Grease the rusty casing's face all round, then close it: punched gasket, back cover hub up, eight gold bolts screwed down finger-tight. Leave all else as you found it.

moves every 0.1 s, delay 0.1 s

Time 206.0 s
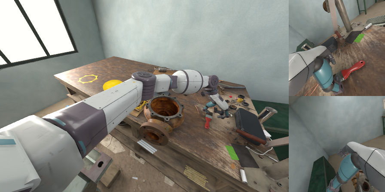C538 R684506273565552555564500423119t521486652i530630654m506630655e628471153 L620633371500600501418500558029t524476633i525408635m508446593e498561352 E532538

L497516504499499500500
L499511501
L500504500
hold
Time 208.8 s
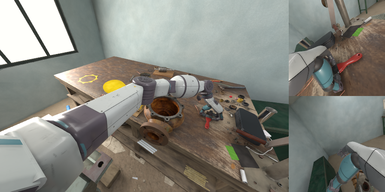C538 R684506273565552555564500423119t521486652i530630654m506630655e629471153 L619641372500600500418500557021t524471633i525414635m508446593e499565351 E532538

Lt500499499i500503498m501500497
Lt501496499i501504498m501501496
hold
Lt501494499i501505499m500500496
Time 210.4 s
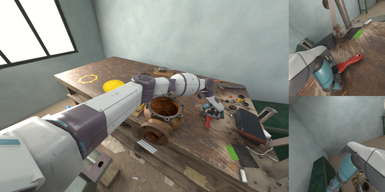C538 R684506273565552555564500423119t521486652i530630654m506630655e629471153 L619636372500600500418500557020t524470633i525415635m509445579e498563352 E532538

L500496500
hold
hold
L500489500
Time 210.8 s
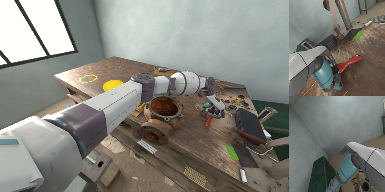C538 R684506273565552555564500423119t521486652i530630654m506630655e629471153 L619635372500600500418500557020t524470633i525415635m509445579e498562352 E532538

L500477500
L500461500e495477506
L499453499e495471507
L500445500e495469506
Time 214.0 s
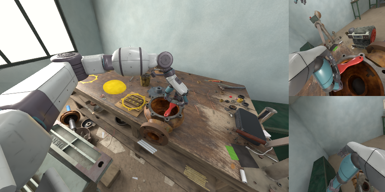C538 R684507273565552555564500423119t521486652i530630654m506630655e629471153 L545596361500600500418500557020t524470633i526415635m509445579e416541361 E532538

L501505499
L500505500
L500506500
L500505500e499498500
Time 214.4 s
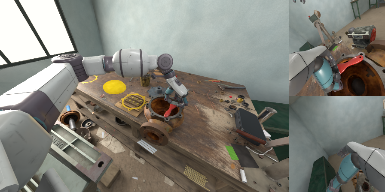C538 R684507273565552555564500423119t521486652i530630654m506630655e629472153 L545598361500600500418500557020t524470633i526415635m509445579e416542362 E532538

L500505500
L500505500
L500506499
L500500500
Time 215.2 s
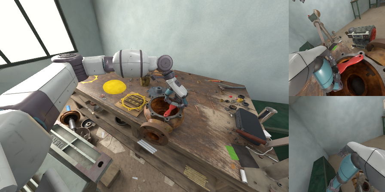C538 R684506273565552555564500423119t521486652i530630654m506630655e629471153 L545599361500600500418500557020t524470634i526415635m509445579e416541362 E532538

hold
Lt501496499i501504499
L500500500t500499500i500501500
L500499500t500501500i500499500
hold
Lt500501500i500499500
Lt500502500i500499500
Lt500504500i500497500
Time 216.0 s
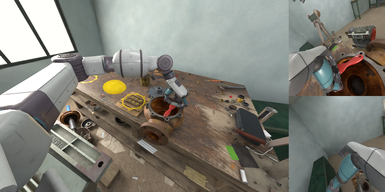C538 R684506273565552555564500423119t521486652i530630654m506630655e629471153 L545599361500600500418500557021t524471634i526414636m509445579e416541362 E532538

Lt500505500i499494500m500501504
Lt500503500m500501508
Lm500502509
Lm500500508
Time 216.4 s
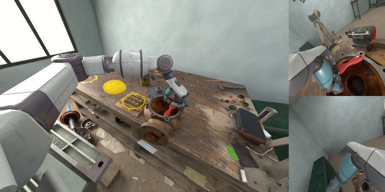C538 R684506273565552555564500423119t521486652i530630654m506630655e629471153 L545599361500600500418500557028t524476634i525408636m509446584e416541362 E532538

Lm500499506
hold
L500499500m499500503
L500498500
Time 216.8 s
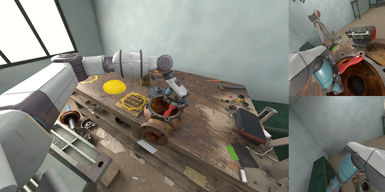C538 R684506273565552555564500423119t521486652i530630654m506630655e629471153 L545599361500600500418500557029t524476634i525408636m509446592e416541362 E532538

L500495500m500500501
L500489499
L498476497
L495467494500499500500e493484498
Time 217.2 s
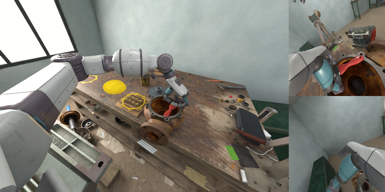C538 R684506273565552555564500423119t521486652i530630654m506630655e629471153 L545596361500600500418500557029t524476634i525408636m509446593e416540361 E532538

L489471484500498500500
L483483475500497500500
L480491472500497500500
L481493475500497500500
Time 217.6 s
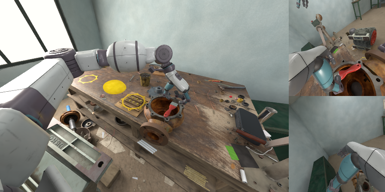C538 R684507273565552555564500423119t521486652i530630654m506630655e629472153 L540586354500600500416500555029t524476634i525408636m509446593e408536359 E532538

L489496485
L497499494
hold
hold
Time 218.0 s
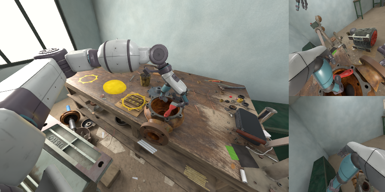C538 R684506273565552555564500423119t521486652i530630654m506630655e629472153 L536584348500600501415500553029t524476634i525408636m509446593e405536358 E532538

hold
L499500500t500501501i500499502m500500501
Lt501506509i500491511m499499514
Lt500519518i501477518m498485539
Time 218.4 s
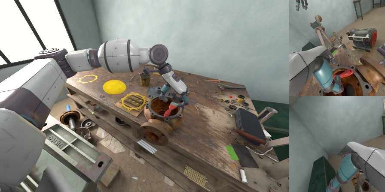C538 R684506273565552555564500423119t521486652i530630654m506630655e629471153 L536584348500600500415500553030t524476634i524407637m509446594e405536358 E532538

Lt501530517i503470515m497450556
Lt498530509i505477507m498434546
Lm499447521
Lt497507499i503495499m500472502
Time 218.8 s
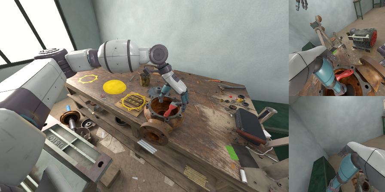C538 R684507273565552555564500423119t521486652i530630654m506630655e629471153 L536584348500600500415500553106t524509653i528374655m506392655e405536358 E532538

Lt498503499m500485499
hold
hold
hold
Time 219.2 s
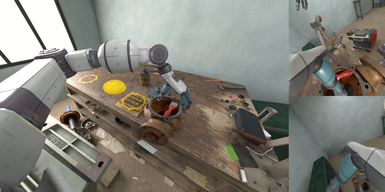C538 R684506273565552555564500423119t521486652i530630654m506630655e629471153 L536584348500600500415500553119t522513652i530371654m506370655e405536358 E532538

hold
L500501500t500492501i500503501m500504500
L499502500t500489501i500507501m500507500
Lt500487501i500510501m500510500
L499502500t500488500i500510500m500510500
L500502501t500489500i500510500m500511500
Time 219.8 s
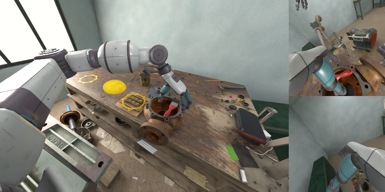C538 R684506273565552555564500423119t521486652i530630654m506630655e629471153 L536585348500600500415500553102t522501653i530380655m506378654e405536358 E532538

L499503501t500489500i500510500m500511500
Lt500489500i500511500m500511500e500498500
L499502500500501500500t500489500i500510500m500511500
L499502500t500489500i500510500m500511500
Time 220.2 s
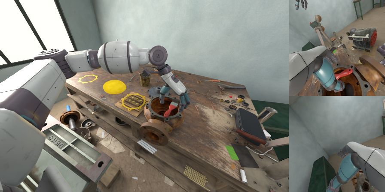C538 R684506273565553555564500423119t521486652i530630654m506630655e628472153 L535585348500600500415500553074t522487653i530393655m506392654e405535358 E532538

L499502501t500491500i500510500m500511500
L499503501t500492500i500511500m500511500
L499503501t500492500i500511500m500511500
L500502500500501500500t500492500i500511500m500511500
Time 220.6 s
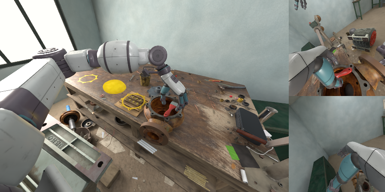C538 R683506273565552555564500423119t521486652i530630654m506630655e628471153 L535586348500600500416500554050t522476653i530406655m506406655e404535357 E532538

L500503500t500500499i500502500m500501500
L499503500t500496499i500505499m500502499
L499503501t499500500i500503500m500502500
L499502501t500498501i500503500m500504500
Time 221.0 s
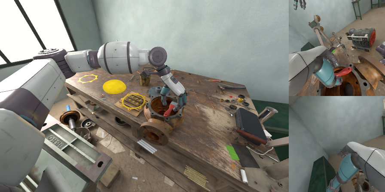C538 R683506273565552555564500423119t521486652i530630654m506630655e628471153 L535587348500600500416500554038t522471652i530413655m506412654e404536357 E532538

L499502500500501500500t500502500i500499500m500499500
L499503500t500497500i500503500m500501500
Lt500499500i500501500
L500502500m500501500
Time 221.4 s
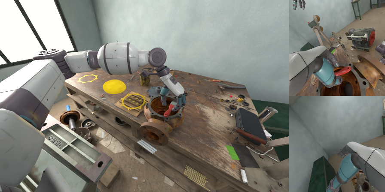C538 R683506273565552555564500423119t521486652i530630654m506630655e628471153 L534588349500600500417500555035t521470653i530416655m506414654e404537357 E532538

L499502500t500495499i500502499m500502499
Lt500499500i500499500m500501500
L499501501
L500501500
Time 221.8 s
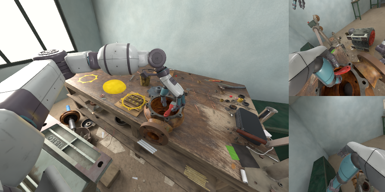C538 R683506273565552555564500423119t521486652i530630654m506630655e628471153 L534589349500600500417500555031t522468653i530417654m506416654e404537357 E532538

hold
hold
hold
L500501500
L500503500
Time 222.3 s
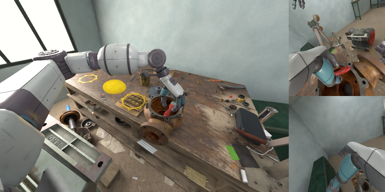C538 R683506273565552555564500423119t521486652i530630654m506630655e628471153 L534589349500600500417500555033t521469653i530416655m506416654e404537357 E532538

L500505500
L500506500
L500506500
L500506500
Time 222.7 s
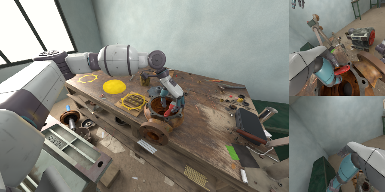C538 R683506273565552555564500423119t521486652i530630654m506630655e628471153 L534591349500600500417500555033t521469653i530416655m506416654e404538357 E532538

L500506500e502499500
L500506500
L500506500
L500507500
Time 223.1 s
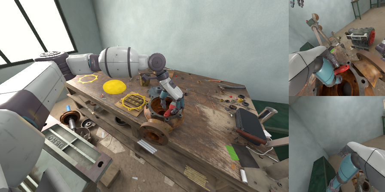C538 R684506273565552555564500423119t521486652i530630654m506630655e629471153 L534594349500600500417500555033t521469653i530416655m506416654e404539357 E532538

L500505501500501500500
hold
hold
hold
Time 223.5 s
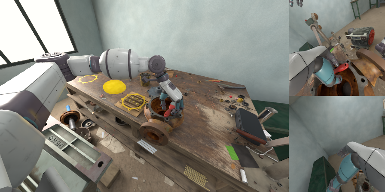C538 R684506273565552555564500423119t521486652i530630654m506630655e628471153 L534596349500600500417500556033t521469653i530416655m506416654e404540357 E532538

Lt500499500i500502500m500501500
Lt500496500i500505500m500505500
Li500505500
Lt500496500i500506500m500505500
Lt500496500i500506500m500505500
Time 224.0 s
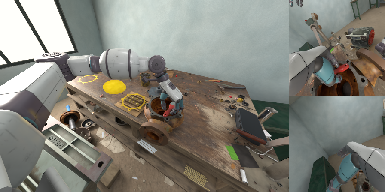C538 R684506273565552555564500423119t521486652i530630654m506630655e628471153 L534596349500600500417500556025t522465653i530420655m506420654e404540358 E532538

Li500506500m500505500
Lt500496500i500506500m500505500
Lt500501500i500501500m500501500
Lt501490497i500507497m500503498
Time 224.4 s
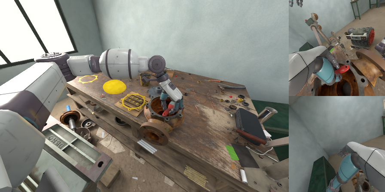C538 R684506273565552555564500423119t521486652i530630654m506630655e628471153 L534596349500600500417500556018t522463653i530426655m506425655e404540358 E532538

Lt502479493i500513495m500506497
Lt503470490i500518493m500508496
Lt503472490
Li499519493m501509497
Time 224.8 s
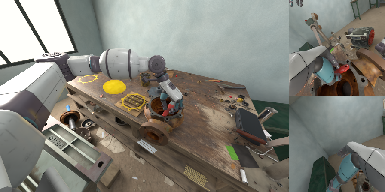C538 R684506273565552555564500423119t521486652i530630654m506630655e628471153 L534596349500600500417500556014t522461653i531427655m505425654e404540358 E532538

hold
hold
L500494500
L500489500
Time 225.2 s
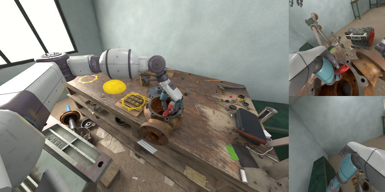C538 R684506273565552555564500423119t521486652i530630654m506630655e628471153 L534596349500600500417500556014t522460653i530426655m506426654e404539358 E532538

L500484500
L500484499
L500485500
L500488500
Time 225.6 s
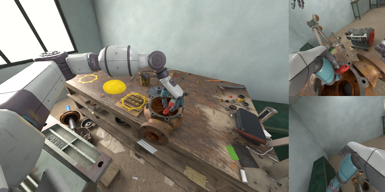C538 R684506273565552555564500423119t521486652i530630654m506630655e628471153 L534590349500600500417500556014t522460653i530426655m506425654e404538358 E532538

L500492500
Le501495500
hold
hold
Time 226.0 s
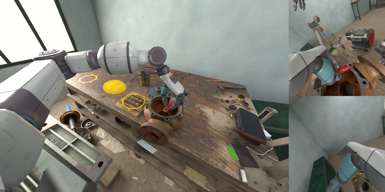C538 R684506273565552555564500423119t521486652i530630654m506630655e629471153 L534587349500600500417500556014t522460653i530426655m506425654e404536357 E532538

hold
L500489500
L500476503500498500500
L499466513499493500500
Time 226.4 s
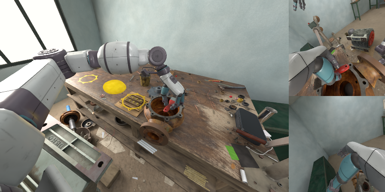C538 R684506273565552555564500423119t521486652i530630654m506630655e628471153 L534584349500600500417500556014t522460653i530426655m506425654e404535357 E532538

L498465524497488499500e495488497
L497473534495484499500e491491496
L496486539495482498500e489494495
L496496540495481498500
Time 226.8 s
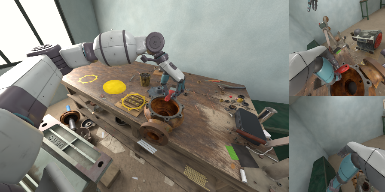C538 R684506273565552555564500423119t521486652i530630654m506630655e629471153 L533572359501600495409503540014t522460653i530426655m506425654e401531356 E532538

L497498541496480498500
L497501540495480499500
L496501540495480499500
L496501540496480498500
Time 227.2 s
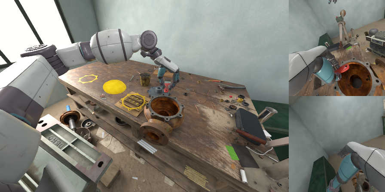C538 R684506273565552555564500423119t521486652i530630654m506630655e629471153 L532572375505599488401507513014t522460652i530426655m506426654e398532355 E532538

L496500540496480498500e494497497
L496500540496481498500
L496500540496481498500
L496502540496480498500
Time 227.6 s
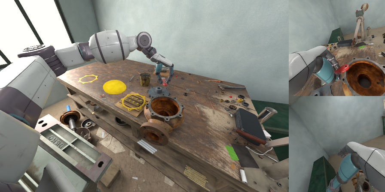C538 R684507273565552555564500423119t521486652i530630654m506630655e629472153 L530572392511598484401509486014t522460652i530426655m506426654e397532354 E532538

L496501541496480497500
L496501541496480497500e500498500
L496501541496481497500e502497501
L496500541496481496500e502499501
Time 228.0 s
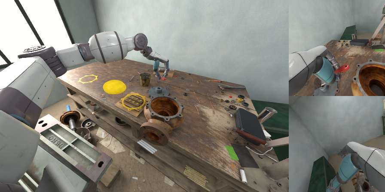C538 R684507273565552555564500423119t521486652i530630654m506630655e629472153 L529572408520596481410510458014t522460652i530426655m506426654e397532354 E532538

L496500541496481496500e504500502
L496500542496480495500e504499502
L496501542496480495500e506499503
L495502542496481495500e505499502
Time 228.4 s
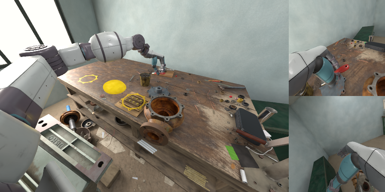C538 R684506273565552555564500423119t521486652i530630654m506630655e629472153 L527572425531593480425511435014t522460652i530426655m506426654e398532355 E532538

L496500542496481494500
L496501542496481494500
L496502542496481493500
L496501542497481493500
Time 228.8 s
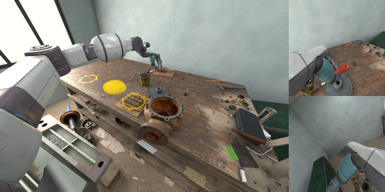C538 R684507273565552554564500423119t521486652i530630654m506630655e629472153 L525572442543589483445511417014t522460652i530426655m506426654e402533357 E532538

L496502542497481493500e509499503
L496501542497481492500e511497504
L496501542497481492500
L496500542497481492500
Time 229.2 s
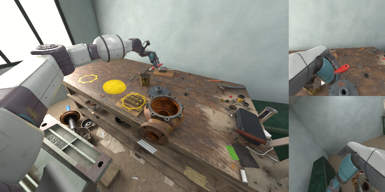C538 R683506273565553554564500423119t521486652i530630654m506630655e628471153 L523572460555583491469510405014t522460652i530426655m506426654e407531358 E532538

L497501542497482492500
L497502542497481492500
L497502542497481492500e523496506
L497504540497482493500
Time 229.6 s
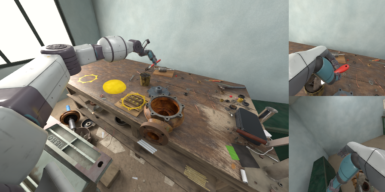C538 R683506273565552554564500423119t521486652i530630654m506630655e628471153 L522572477565576502495506400014t522460652i530426655m506426654e415532361 E532538

L497506538497483493500
L498515533497485494500
L499519527498487495500
L500523516500492497500
